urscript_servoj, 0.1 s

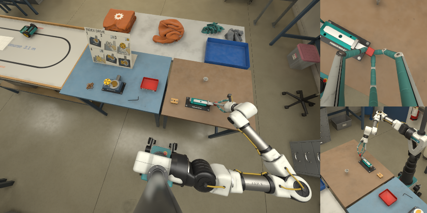R joints 124 88 -120 132 76 -62 138, 554 -367 929, 47 16 -87, 4 -99 -16, 17, tips 0 -28 203, 8 2 199, -8 3 200. Torso joints 284. Base. Camera 110 1 1783, 35 9 -93, 22 -97 -1
servoj([2.1595, 1.5334, -2.0860, 2.3070, 1.3234, -1.0820, 2.4005])
rq_move(230)
set_thumb([0.000, -0.028, 0.203])
set_index([0.008, 0.002, 0.199])
set_middle([-0.008, 0.003, 0.200])
set_torso([0.284])
set_base([0.000, 0.000, 0.0000])

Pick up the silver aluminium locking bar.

servoj([2.1533, 1.5229, -2.0809, 2.3218, 1.3162, -1.0790, 2.4267])
rq_move(252)
set_thumb([0.000, -0.010, 0.198])
set_index([0.007, -0.009, 0.196])
set_middle([-0.007, -0.012, 0.196])
set_base([0.000, 0.000, -0.0001])
